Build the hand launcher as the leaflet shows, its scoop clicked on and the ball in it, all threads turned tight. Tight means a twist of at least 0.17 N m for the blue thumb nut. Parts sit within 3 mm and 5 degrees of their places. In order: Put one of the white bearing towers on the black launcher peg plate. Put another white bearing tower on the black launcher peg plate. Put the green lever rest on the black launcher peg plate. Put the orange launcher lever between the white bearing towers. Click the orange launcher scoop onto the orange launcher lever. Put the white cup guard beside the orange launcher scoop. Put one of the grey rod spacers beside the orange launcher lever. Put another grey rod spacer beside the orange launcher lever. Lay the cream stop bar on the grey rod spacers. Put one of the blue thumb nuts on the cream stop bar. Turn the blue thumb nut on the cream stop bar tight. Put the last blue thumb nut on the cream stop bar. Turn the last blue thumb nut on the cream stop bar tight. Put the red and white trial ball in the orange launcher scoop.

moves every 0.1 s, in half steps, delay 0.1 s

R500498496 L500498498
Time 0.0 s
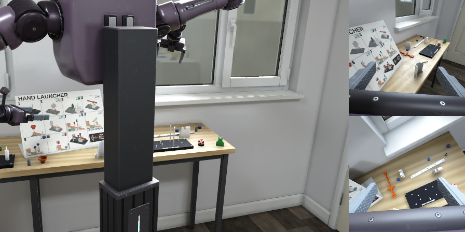C518 R492563687484583554599517502110e548487593 L365610592558520579580504440110e335548474

R500504496 L500504498
R500516498e500518504 L500516498e500518502
R500532498e500536504 L500532498e500536500
R500544498e500544502 L500544498e500546502
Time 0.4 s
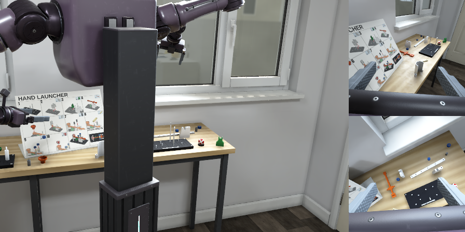C518 R492564687484583554599517502110e548488594 L365611592558520579580504440110e335550474

R500550496e500544504 L500552498e502548504
R502546496e500542504 L500546498e502544504
R500534498e500538502 L502536496e500538500
R500534498e500538502 L502534496e498538500
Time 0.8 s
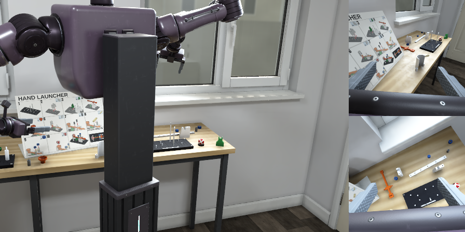C518 R492576687484583554599517502110e548498594 L365623592558520579580504440110e335560474

R502534496e500542502 L500536496e498540500
R500524496e500540498 L500526498e498534498
R500508498 L500510498
hold
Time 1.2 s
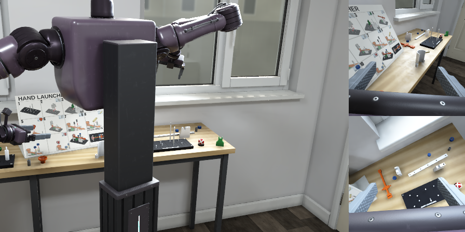C518 R492583687484583554599517502110e548506593 L365630592558520579580504440110e335568474

hold
R500502496
hold
hold
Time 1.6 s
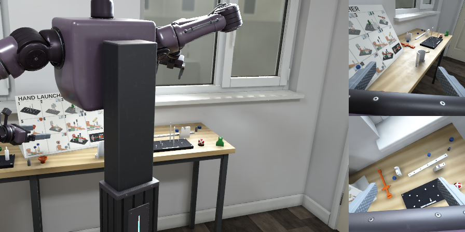C518 R492583687484583554599517502110e548507593 L365630592558520579580504440110e335568474

B501495497
B503487491
B505478485
B506469480
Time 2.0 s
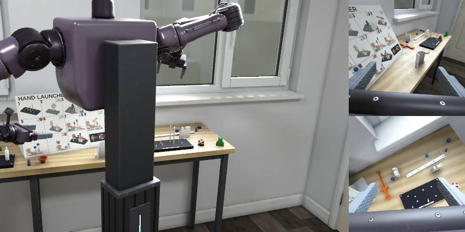C518 R496582688486583554599517501110e551507594 L367630596560519578579504439110e336568477

B508461475
B509454471
B509449468
B510445465
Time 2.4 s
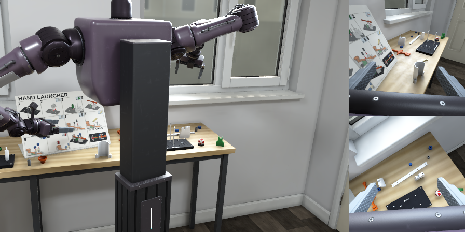C518 R522583700490583555598517492110e566507600 L386630617566520573574504433110e343569499

B511443463
B511443462
B510443462
B510444464
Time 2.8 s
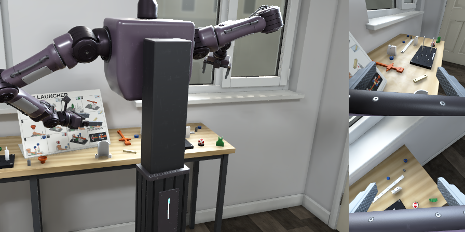C518 R559583710496583556597517481110e591507605 L414630644574520565565504424110e357568531

B510447466
B509453469
B508459473
B507466478
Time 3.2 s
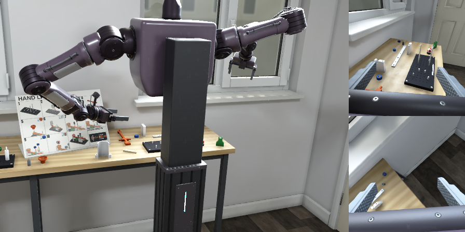C518 R593583715502583556594517471110e614507608 L442630665580520557557504418110e374568558

B505474483
B503483489
B502492495
hold
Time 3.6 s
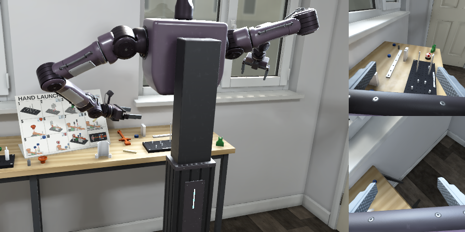C518 R608583716504583556593517467110e626507608 L455630673582520553553504416110e384568572

hold
hold
hold
hold
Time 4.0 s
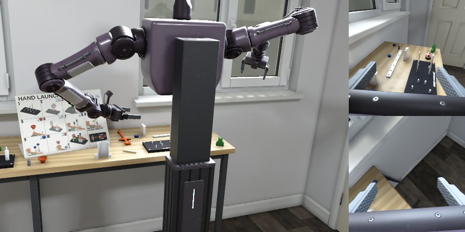C518 R606582716505583556593517467110e626507608 L453630672582520553554504416110e384568573

hold
hold
hold
L501506508489496504460
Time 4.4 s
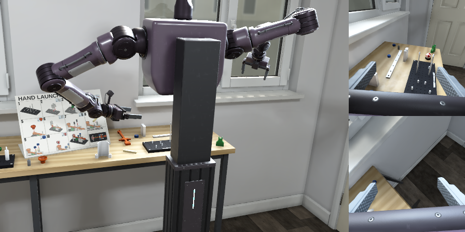C518 R607583716505583556593517467110e626507608 L454630673582520553553504416110e384568573

L506516523476490509460
L512524538462480514460
L514532548453472517460
L514534550449466519460
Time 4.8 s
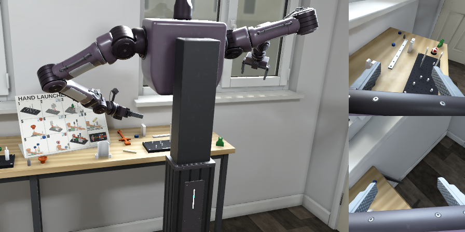C518 R607583716505583556593517467110e626507608 L456634679574538555563490423086e385570576

L512534551451462518460
L511534552456458519470
L509532552459454522500
L509532552463450522500
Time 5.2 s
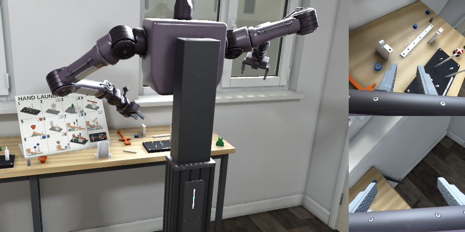C518 R607583716505583556593517467110e626507608 L459642692550567555585476452034e389576587

L508530550468446523500
L508530550474444522500
L508528550479442523500
L506526545484444521500
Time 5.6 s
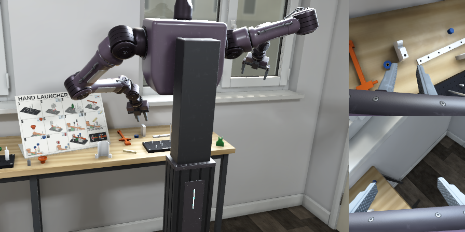C518 R607583716505583556593517467110e626507608 L461650704515585551599485496034e401583604

L504520541491450521500
L504516528495462517500
L502510518498476511500
L498506505500488504500
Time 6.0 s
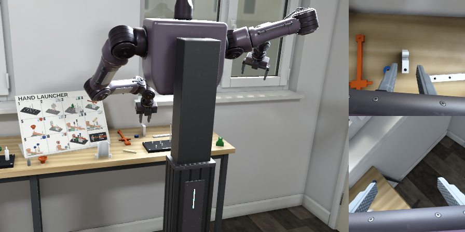C518 R608583716505583556593517467110e626507608 L463654712487588545596499530034e417588618

L497500499
hold
hold
hold
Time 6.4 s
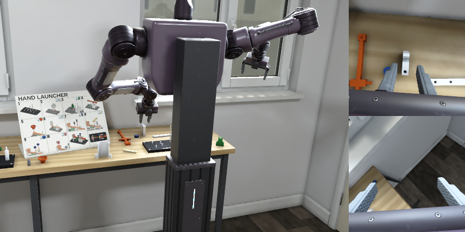C518 R607583716505583556593517467110e626507608 L463654713485588545595499533034e420588620

hold
L496512501498498501500
L492528503
L494532507500498500500
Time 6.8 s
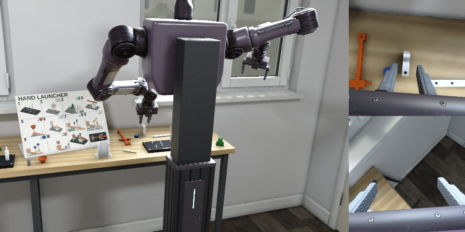C518 R607583716505583556593517467110e626507608 L462656713484589544594500534034e420588620

L493528511
L493524511
L495520508
L499512503
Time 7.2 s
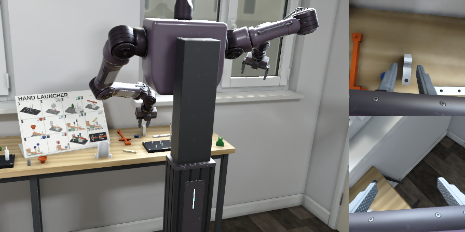C518 R607583716505583556593517467110e626507608 L461663716484589544594500534034e422587622

hold
hold
L497498499500500500466
hold
L499498498
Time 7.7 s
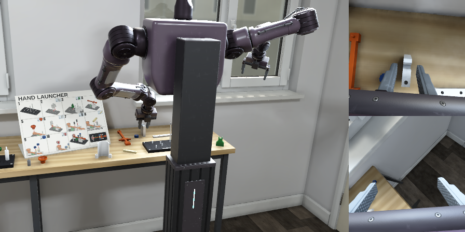C518 R607583716505583556593517467110e626507608 L461664716484589544594500534034e423587623

hold
hold
hold
hold
hold
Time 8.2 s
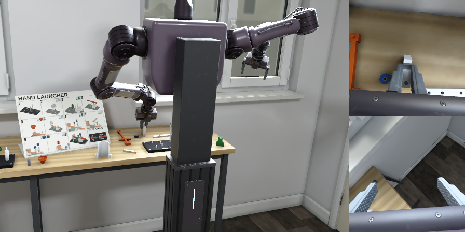C518 R607583716505583556593517467110e626507608 L461664717484589544594500534013e423587623

hold
hold
L499496496
L498496494
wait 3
L503478490
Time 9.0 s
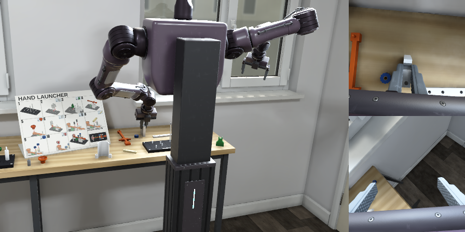C518 R607583716505583556593517467110e626507608 L461664716484589544594500534013e422587623

L508454482500504500500
L519430472494520500500
L531414467486540503500
L541408468484556502500e521504509
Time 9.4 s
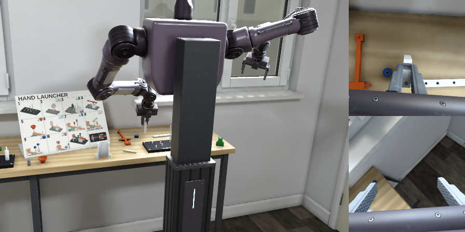C518 R607583716505583556593517467110e626507608 L463655713487589543596501528013e420588621

L546410468484564502500
L543422467487562500500
L546432470490560497500e496458542
L552444468492562496500e467432550
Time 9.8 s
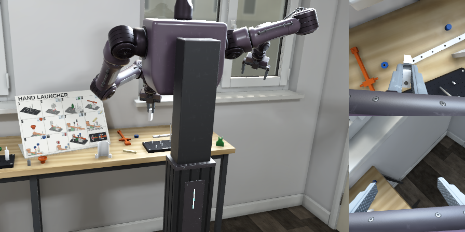C518 R607583716505583556593517467110e626507608 L473636706504593536598503483013e423587624

L556456462494566496500e463430544
L563472457497568492500e471442530
L573486454501570491500e479452523
L576502453507568489500e487464517
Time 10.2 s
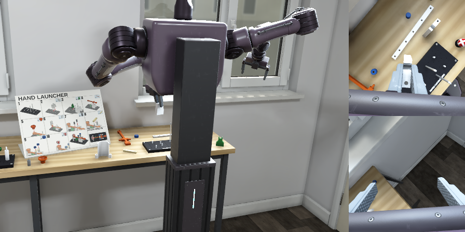C518 R607583716505583556593517467110e626507608 L484627700520594528582500443013e416573632

L575516455508564486500e498488507
L563518464508552488500
L543516473507536491500
L523508483504520494500
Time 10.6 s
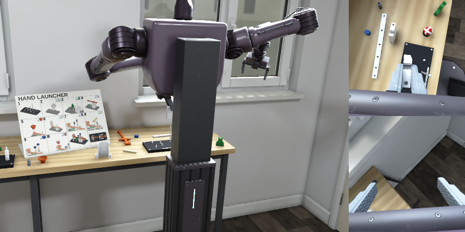C518 R607583716505583556593517467110e626507608 L502629690539590517542499409013e415570634

L508502493
hold
hold
L499500498
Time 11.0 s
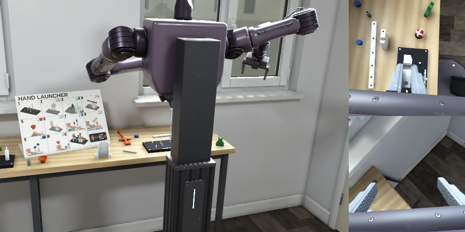C518 R607583716505583556593517467110e626507608 L505630688543589515534499406013e416571634

L499508498
L499516496501498502500
L497516497
L497512499
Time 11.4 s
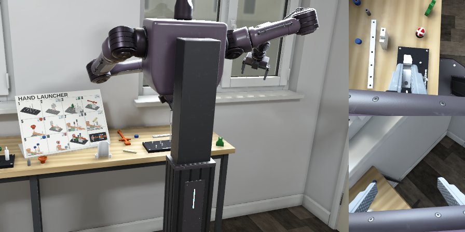C518 R607583716505583556593517467110e626507608 L505633688542589515535500406013e416572633

L499508498
L499506496
hold
hold
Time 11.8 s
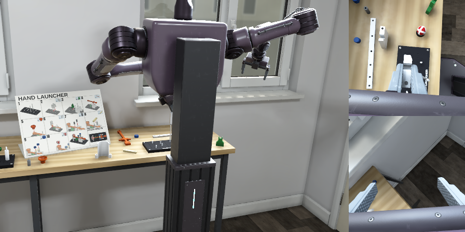C518 R607583716505583556593517467110e626507608 L505635688542589515535500406013e416572633

L499498498
hold
L499502498
L499516498
L499532498
L499542498
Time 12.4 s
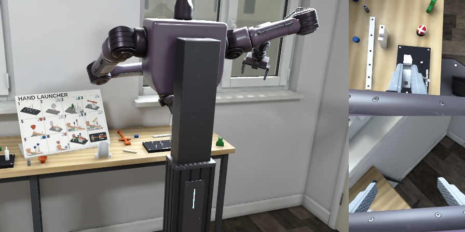C518 R607583716505583556593517467110e626507608 L505638688542590515535500406013e416573633

L499548498
L499552498
L499552498
L499550498
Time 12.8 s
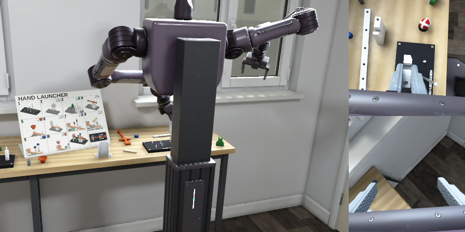C518 R607583716505583556593517467110e626507608 L505648688542590515535500406013e418576631

L499546498
L499532498
L499520498
L499516498
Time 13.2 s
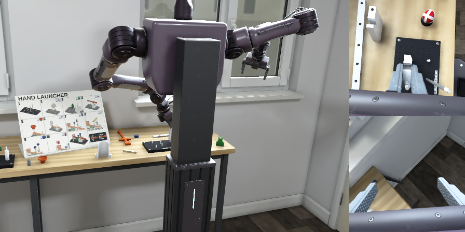C518 R607583716505583556593517467110e626507608 L505658688542589515535500406013e420579629

L499514498
L499508498
hold
hold
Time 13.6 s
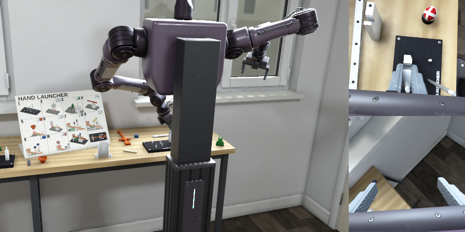C518 R607583716505583556593517467110e626507608 L505660688542589516535500406013e420580629

L499500498500500500510
hold
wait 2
L499496496
L499478496
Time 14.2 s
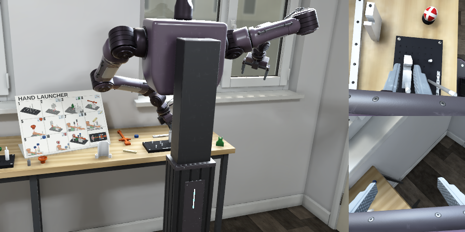C518 R607583716505583556593517467110e626507608 L505661688542589515535500406023e421580629

L497456499
L499430498
L497412497
L487412494498498501500e484478508
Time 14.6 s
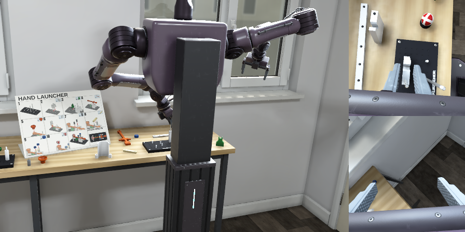C518 R607583716505583556593517467110e626507608 L505651688542589516535500406023e418577630

L475424490499494503500
L449452483497486503500
L425476476497480503500
L410492471497476503500
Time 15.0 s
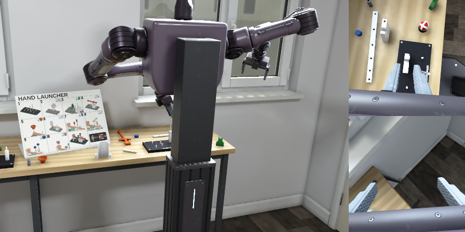C518 R607583716505583556593517467110e626507608 L501636687541590517538500408023e412573629

L405498467495476504500
L403500468497474503500
L405502467497474503500
L405502469497474503500
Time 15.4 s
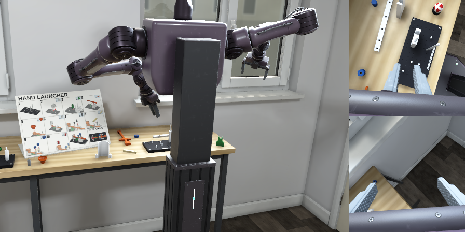C518 R607583716505583556593517467110e626507608 L478635680534591522557499418023e398571617

L403502470499474503500
L403502468499474503500
L405500469499474503500
L410500471501476502500
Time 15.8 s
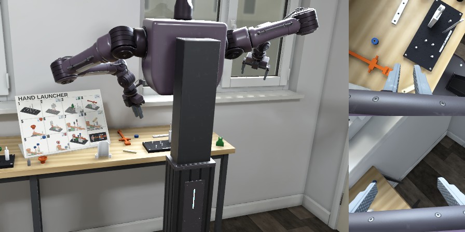C518 R607583716505583556593517467110e626507608 L457635673527592527573499431023e386566600

L417500473501478502500
L439500480501484502500
L463500486500490500500
L481500494
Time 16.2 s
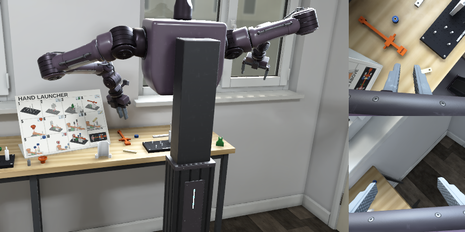C518 R607583716505583556593517467110e626507608 L439635667521593531583500444023e381560587

hold
hold
hold
L499498496
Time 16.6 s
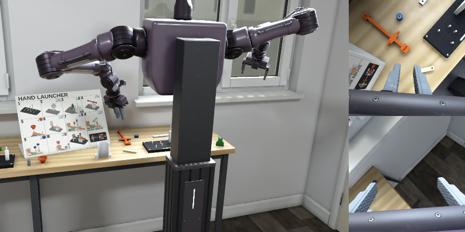C518 R607583716505583556593517467110e626507608 L437635667521593531584500446023e380559585

R499502498500502500500
R499512503499506503500
R498528507496512508500e512524526
R498542511493518511500e516538537
R495554515492520512500e515546548
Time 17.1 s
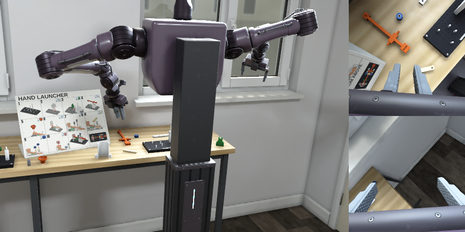C518 R607586717505584554591519462110e627509611 L437635667521593531584500446023e380559585

R488566515489524510500e513552559
R480572516488526509500e509556569
R474576516488526507500e501558578
R468576516487526505500e494558581
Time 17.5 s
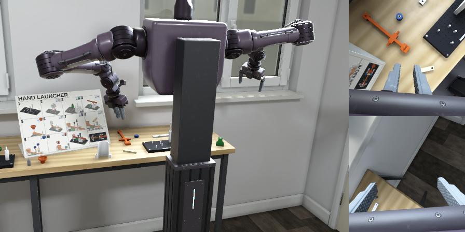C518 R605601721507589546580523445110e630520624 L437635667521593531584500446023e380559585

R462572514487522500500e487554581
R462562512488518496500e480548578
R462552512492516495500
R466542511493514494500
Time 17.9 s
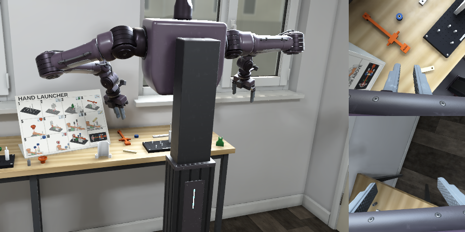C518 R598616725512592536570518431110e627532641 L437635667521593531584500446023e380559585

R470530507495510493500
R477520506497506492500
R486512503498504494500e482512532
R494504500e490500519
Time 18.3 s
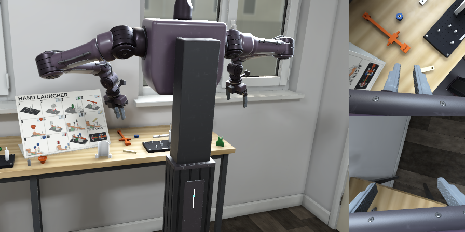C518 R591625728519593530564511424110e622538652 L437635667521593531584500446023e380559585

R497496499
hold
hold
hold
